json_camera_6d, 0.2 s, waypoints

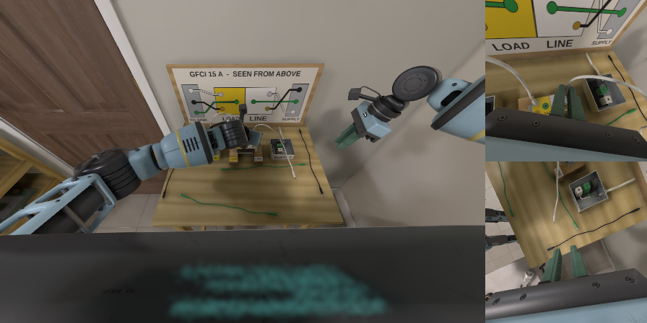R 314 -60 518, -33 54 77, 19 -77 61, 18. L 39 -107 654, 31 -15 94, 91 32 -25, 7. Base. Head -1 52. Camera 557, 0 -61 -79
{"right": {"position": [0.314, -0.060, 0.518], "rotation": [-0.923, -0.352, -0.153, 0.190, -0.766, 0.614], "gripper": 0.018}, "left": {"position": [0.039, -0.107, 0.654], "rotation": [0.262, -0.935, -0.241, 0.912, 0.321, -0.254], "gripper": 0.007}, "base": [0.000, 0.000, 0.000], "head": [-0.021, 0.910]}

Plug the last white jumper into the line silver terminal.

{"right": {"position": [0.315, -0.060, 0.519], "rotation": [-0.923, -0.352, -0.153, 0.190, -0.766, 0.614], "gripper": 0.018}, "left": {"position": [0.039, -0.098, 0.664], "rotation": [0.262, -0.935, -0.241, 0.912, 0.321, -0.255], "gripper": 0.000}, "base": [0.000, 0.000, 0.000], "head": [-0.022, 0.910]}
